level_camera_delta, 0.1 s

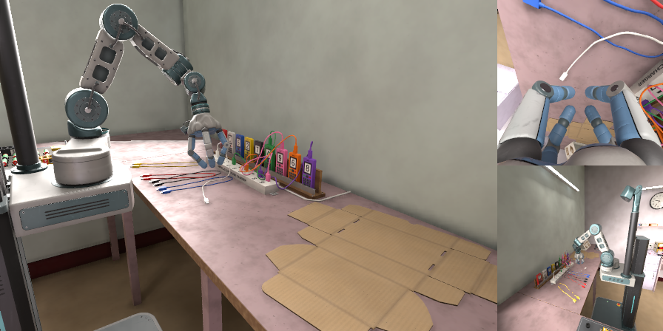R -118 305 1018, 22 91 -34, 97 -17 17, 31, tips 0 -25 157, 25 0 157, 0 25 157, -25 0 157. Base. Camera 416, 0 30 95, 100 -1 0

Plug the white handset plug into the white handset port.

R498505454501538489499t500500500i500500500m500500500r501500500 B500500500
